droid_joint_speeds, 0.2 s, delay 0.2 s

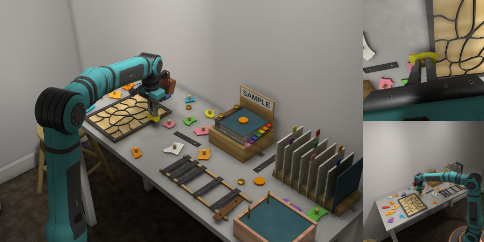R joints -22 7 102 0 71 19, 664 240 69, 0 0 -100, -6 100 0, 12. Base. Camera -379 -1063 1212, 55 60 -58, 72 -70 -4

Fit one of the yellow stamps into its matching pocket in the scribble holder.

[-0.21, 0.31, -0.38, 0.02, 0.08, -0.14, 1.00, 0.000, 0.000, 0.00]
